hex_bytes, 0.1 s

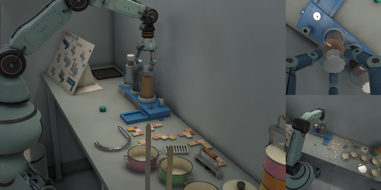R 27 559 1679, 0 100 0, -53 0 85, 47, tips 0 -31 147, 27 15 147, -27 16 147. Base. Camera 777, 0 39 92, 100 -1 0

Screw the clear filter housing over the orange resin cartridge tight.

8037FC8017FC7F358EAC3800800800800800800800800800800800800
